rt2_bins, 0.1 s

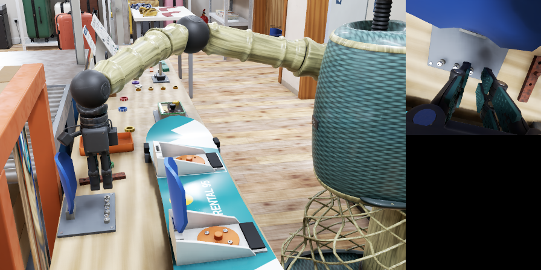R 793 270 84, -2 0 -100, 17 -99 0, 21. Base. Camera 570 1203 600, -2 -92 -39, -100 2 0

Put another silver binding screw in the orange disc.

0 129 129 122 128 128 128 206 128 128 128
